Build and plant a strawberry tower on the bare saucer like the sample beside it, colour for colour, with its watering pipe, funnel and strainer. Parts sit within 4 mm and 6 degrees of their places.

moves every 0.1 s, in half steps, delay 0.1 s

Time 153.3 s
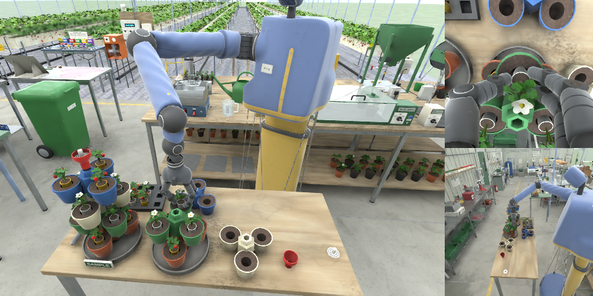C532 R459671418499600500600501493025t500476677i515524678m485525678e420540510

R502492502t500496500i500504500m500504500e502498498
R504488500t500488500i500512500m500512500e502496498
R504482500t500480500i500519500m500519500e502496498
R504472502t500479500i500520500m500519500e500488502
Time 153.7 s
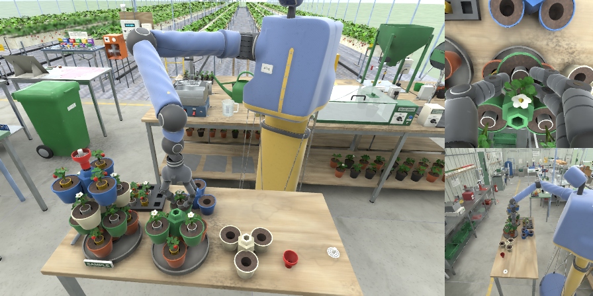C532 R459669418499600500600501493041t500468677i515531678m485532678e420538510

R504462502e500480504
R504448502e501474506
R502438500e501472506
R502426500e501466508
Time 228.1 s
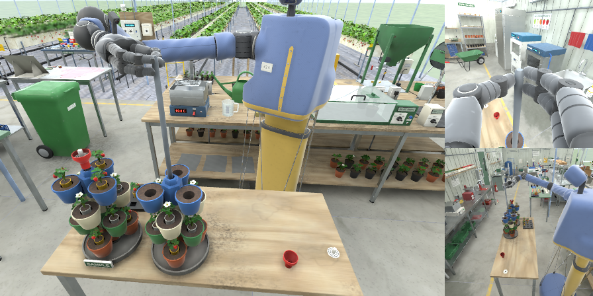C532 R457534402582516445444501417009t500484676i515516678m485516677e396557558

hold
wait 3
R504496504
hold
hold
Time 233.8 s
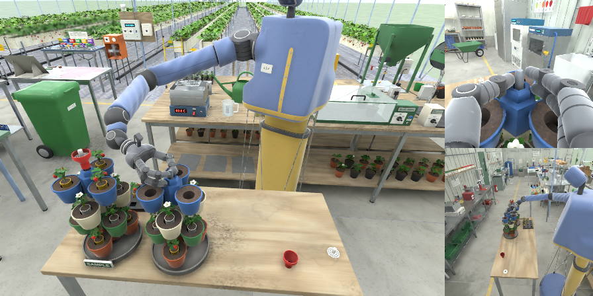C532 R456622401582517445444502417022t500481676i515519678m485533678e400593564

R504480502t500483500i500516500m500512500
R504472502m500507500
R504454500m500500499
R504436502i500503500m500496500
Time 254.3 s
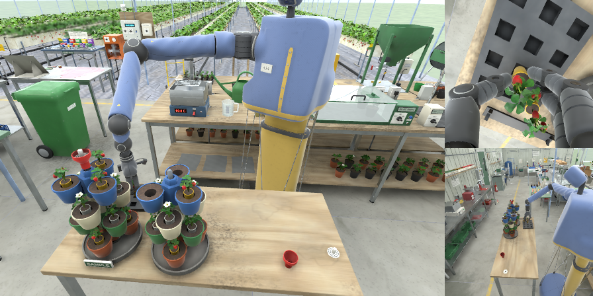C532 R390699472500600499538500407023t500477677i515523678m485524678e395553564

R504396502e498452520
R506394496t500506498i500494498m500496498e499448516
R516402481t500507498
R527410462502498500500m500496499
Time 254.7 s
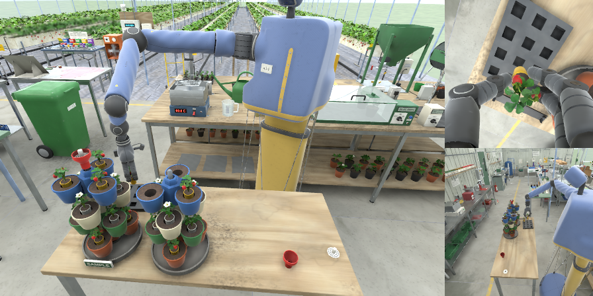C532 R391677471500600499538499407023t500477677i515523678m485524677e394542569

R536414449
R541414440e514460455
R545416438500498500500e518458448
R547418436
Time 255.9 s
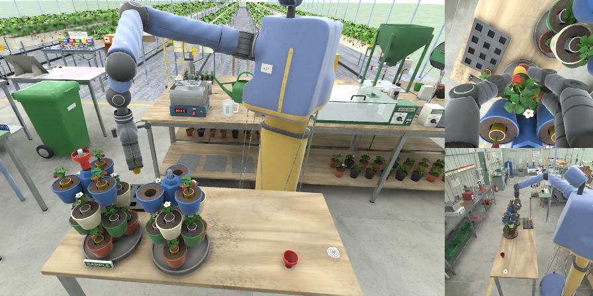C532 R418631430500600500541500409023t500478677i515523678m485524678e409517537

R556440423500498500500e548480426
R556446421500498500500e556476423
R557450419e569460420
R557454417498498502500e573464420
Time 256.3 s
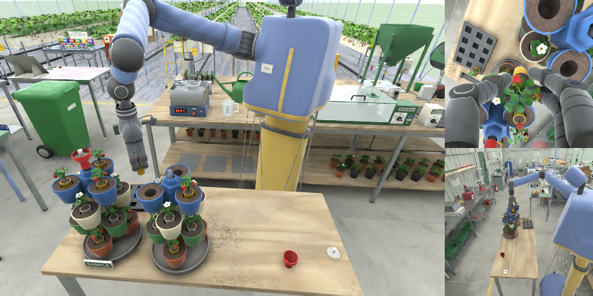C532 R430618411500600500543500410023t500478677i515523678m485524678e424505518

R559460419e569482420
R554474425
R541492442
R527508464
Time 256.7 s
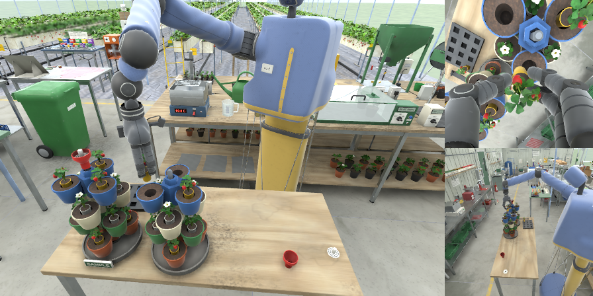C532 R441613395499600500543500410023t500478677i515523678m485524678e437503504

R515508485
hold
R504496502
hold
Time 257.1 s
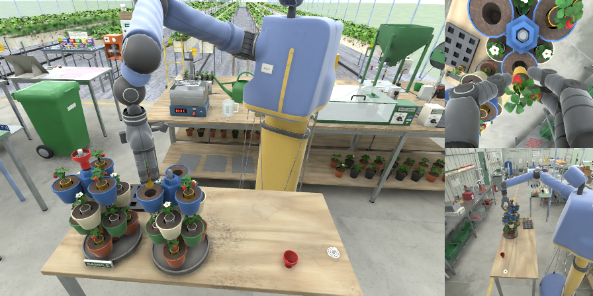C532 R442614393499600499543500410023t500478677i515523678m485524678e438504502

R506502499500498500500
R504522500
R502546500500500502500
R500552500
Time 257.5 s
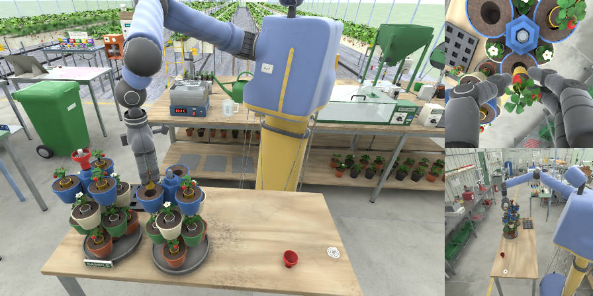C532 R442619393499600499544500410023t500478677i515523678m485524678e438507501

R502546502e497530488
R504532502e499524490
R506522503e499520492
R506512501
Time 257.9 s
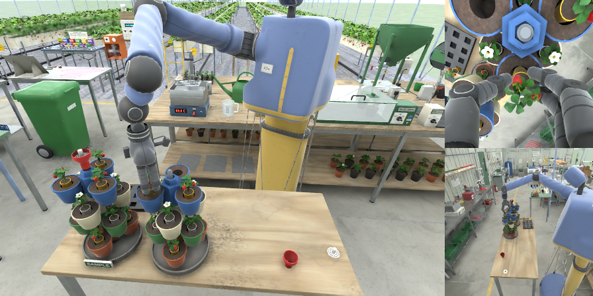C532 R442627393499600500544500410023t500478677i515523678m485524678e437511500

hold
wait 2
R502496502t500503499i500497499m500497499
R502494502t500499500i500499500m500499500
R504492502t500498500i500501500m500502500
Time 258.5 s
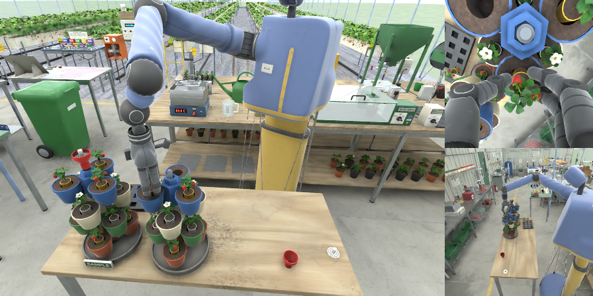C532 R442628393499600499544500410024t500477677i515523678m485524678e436512500

Rt500498500i500503500m500503500
R504494502t500497500i500505500m500505500
R504492502t500491500i500508500m500508500
R504488500t500487500i500511500m500511500
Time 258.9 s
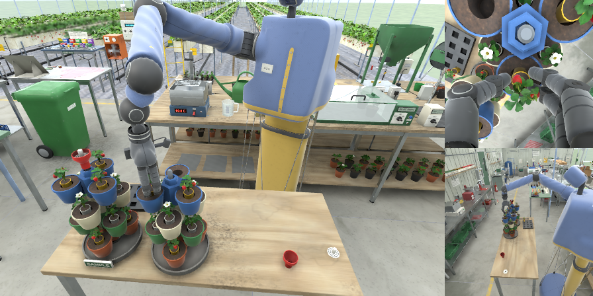C532 R442627393499600499544500410031t500474677i515527678m485527678e436511500

R504482500m500508500
R504472502
R502460502
R502448502
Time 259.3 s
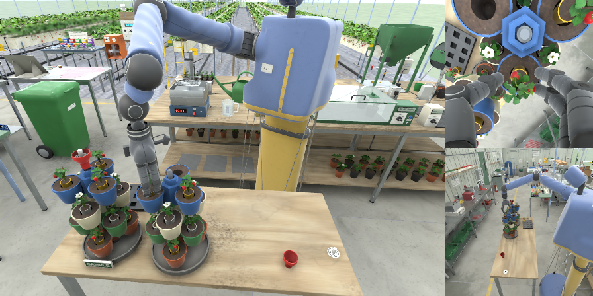C532 R442623393499600499544500410052t500462677i515536678m485536678e437509501

R502436502e516470499
R504424502e520464500
R504418504500498500500e518464502
R502434522500496500500e501470516
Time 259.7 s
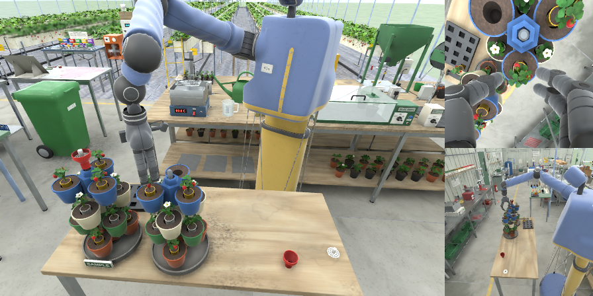C532 R442611393499600499544500410052t500462677i515537678m485536678e439502502

R496458543500492500500e484476529
R486490569502490500500e462488551
R477512586502486500500e447498565
R472532593502484500500e441510567
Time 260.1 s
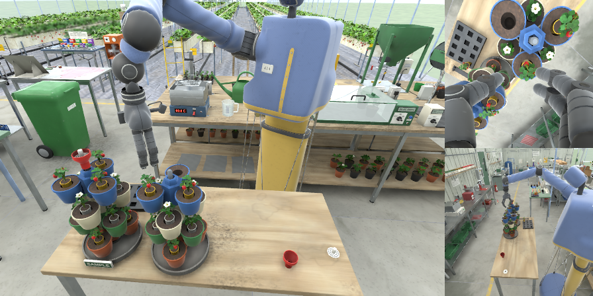C532 R440603404498600499550500413052t500462677i515537678m485537678e431495515

R469544587500482498500e443518565
R467552581502482498500
R462556575502480500500
R460562570500480500500
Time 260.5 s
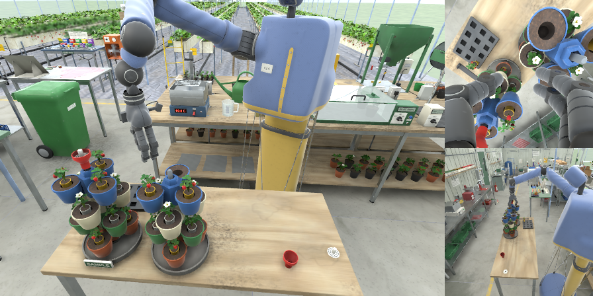C532 R432613422499600499561500421052t500462677i515537678m485537678e420499530

R455566564500478500500e460534548
R451568560502478500500e467532539
R451568556502478500500e467540537
R448570553500478500500e457566540
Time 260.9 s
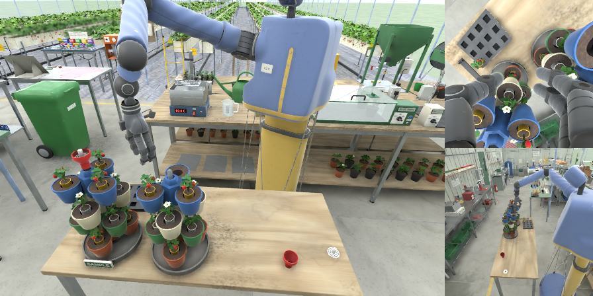C532 R421628436499600500573500432052t500462677i515537678m485537678e412506540

R448572549500476500500e459570538
R444576545500478500500e468558531
R443576539500478500500e468570531
R443574535500478500500e472570526
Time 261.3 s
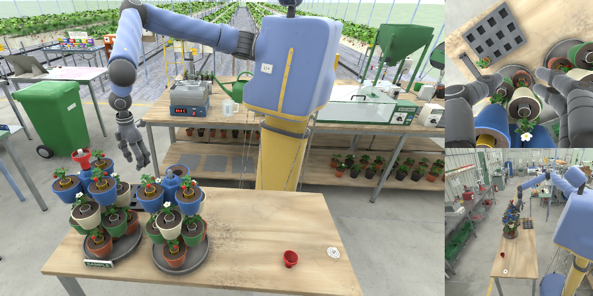C532 R408645446500600500584500445052t500462677i515537678m485537678e404519548

R441574533500478502500e478562522
R440574529498480502500e479570518
R440578527500480502500e483570513
R438578523500482500500e490558503
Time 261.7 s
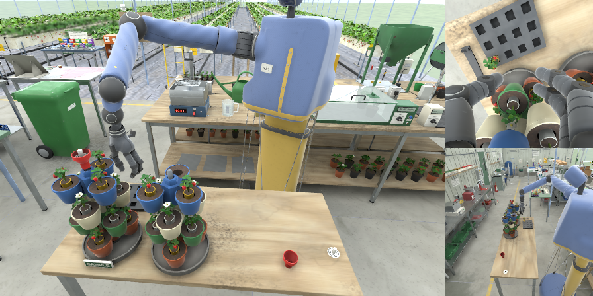C532 R395662452500600500591500459052t500462677i515537678m485537678e400533552

R437574517498484500500e492566499
R439570513498486502500e492572501
R443566513498486502500
R455552508500490502500
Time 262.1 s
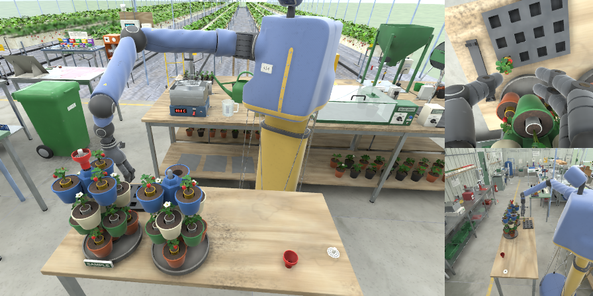C532 R381679456501600500596499471052t500462677i515537678m485537678e398545553

R470534503500494502500
R488514501
hold
R502496502
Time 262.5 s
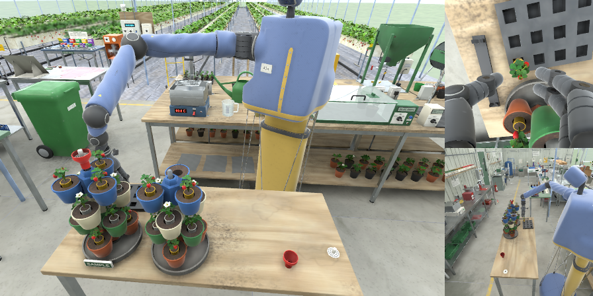C532 R375686457501600500597500475052t500462677i515537678m485537678e398548551

hold
R502502500
R502522502498500502500
R502544504
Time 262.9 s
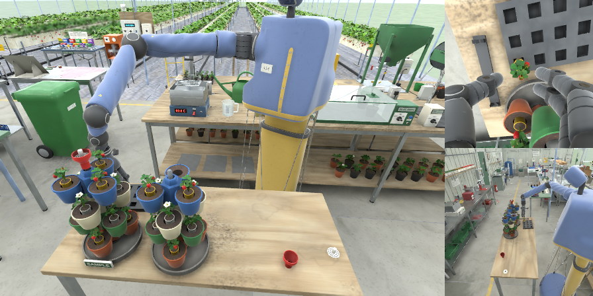C532 R374686457500600500597500475052t500462677i515537678m485537678e398548551

R502564504
R502570502
R504562502e508544475
R504546502e508532479
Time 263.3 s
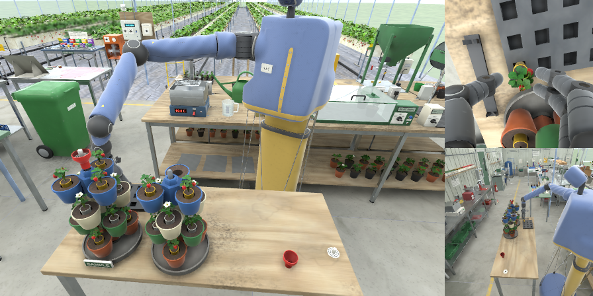C532 R374699457500600500597500475052t500462677i515537678m485537678e399556549

R504530500
R504522502
R502510500
hold
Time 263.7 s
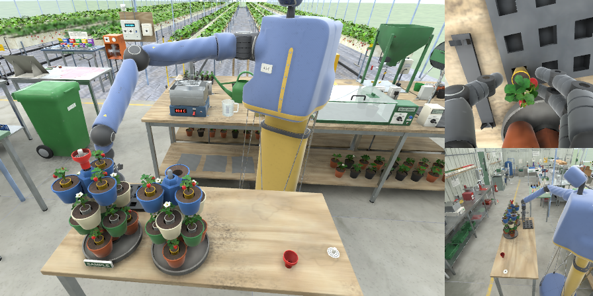C532 R374708457500600500597500475052t500462677i515537678m485537678e400561546

hold
R504496502
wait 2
Rt500506500i500494500m500495500
hold
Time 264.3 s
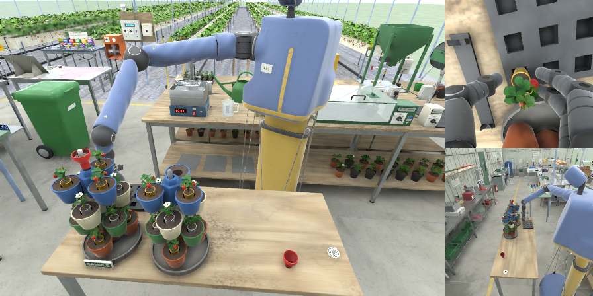C532 R374708457499600499597500475051t500463677i515536678m485536678e400561546

Rt500506500m500495500
Rt500506500i500494500m500495500
Rt500506500i500494500m500495500
Rt500506500i500494500m500495500
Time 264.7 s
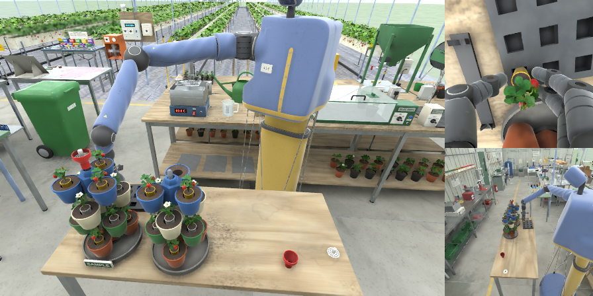C532 R374708457499600499597500475037t500470677i515529678m485530678e400561546

Rt500506500i500494500m500495500
Rt500506500i500494500m500495500
Rt500506500i500494500m500495500
Rt500501499i500499499m500495500
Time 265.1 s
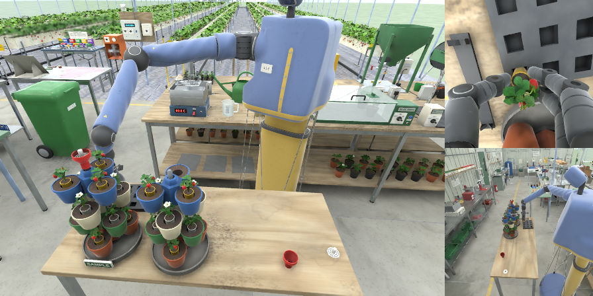C532 R374708457499600499597500475025t500477677i515523679m485524678e400561546

Rt500503499i500497499m500499500
Rt500506498i500495498m500497499
Rt500507498
Rt500506498
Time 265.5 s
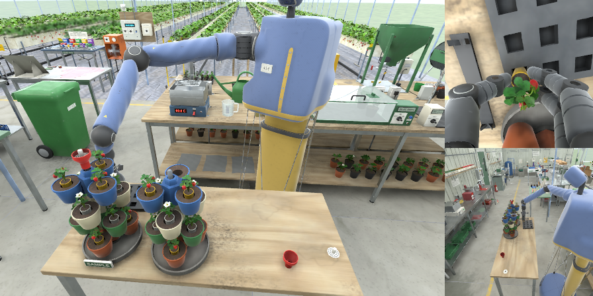C532 R374708457499600499597500475024t500477677i515523678m485524678e400561546

R504484500
R504464500
R502438500
R502414502
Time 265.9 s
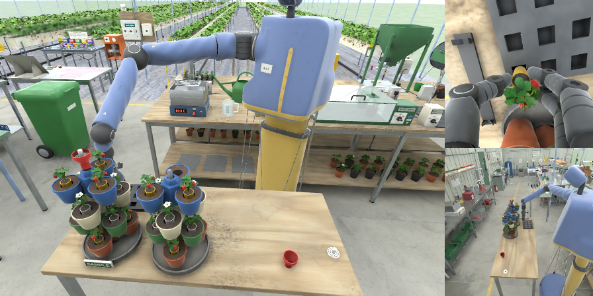C532 R374704457499600499597500475023t500477677i515523678m485524678e400560547

R502402504
R502398502e499444508
R512404501m500496498
R531414505t500506498i500494498
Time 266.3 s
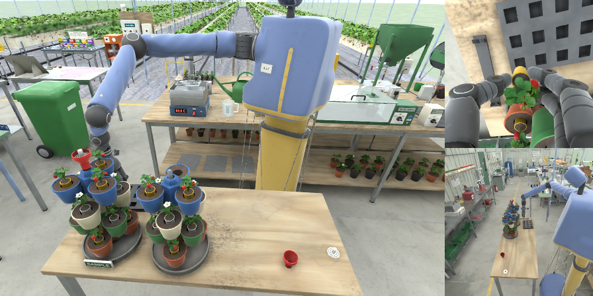C532 R374684457499600499597501475023t500477677i515523678m485524678e398548553

R549424512502498500500
R565422513m500496499
R575420510502496498500
R579420505502496498500e503458510
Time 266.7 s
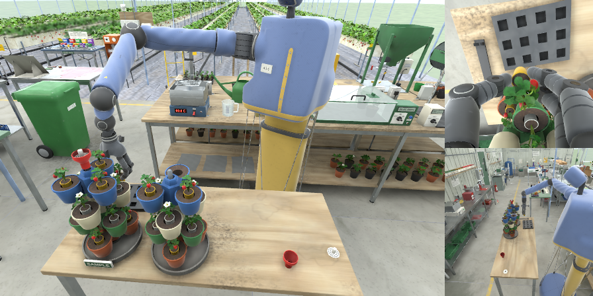C532 R387665460499600499597501476023t500477677i515523678m485524678e397536561

R582422499502496498500
R584424495502494500500
R584428491
R583428489502496498500
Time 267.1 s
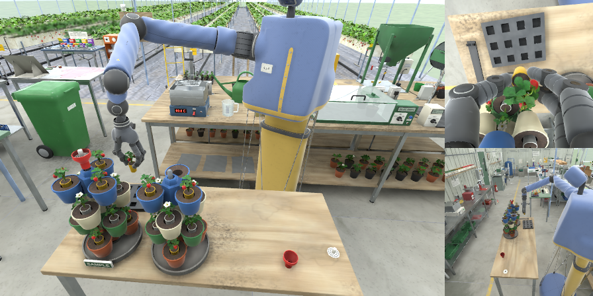C532 R402651459498600499598502480023t500477677i515523678m485524678e398529562

R583430483502494498500e512466479
R584430477500494498500e517462468
R586432471502494498500e521458462
R585434467502494498500e530442453
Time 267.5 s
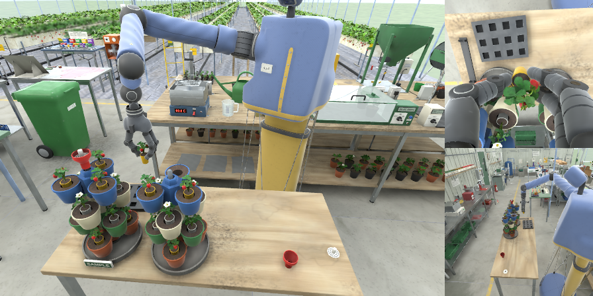C532 R419637455499600499599501483023t500477677i515523678m485524678e400521559

R581436461e536436449
R581438457500496500500
R578444451500494500500
R577448443500494498500e543458436
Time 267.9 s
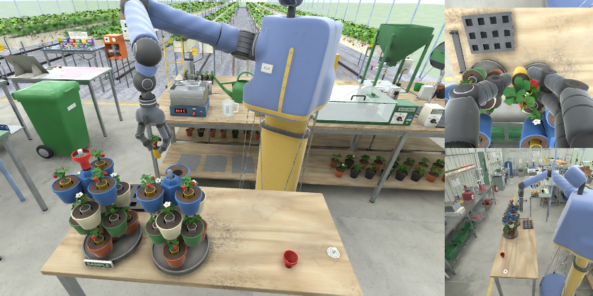C532 R436624446499600499599501487023t500477677i515523678m485524678e407508548

R575452437502496498500e556444427
R572456430500496500500e556456425
R568466426500496500500e548482426
R560476425500496500500e546494426
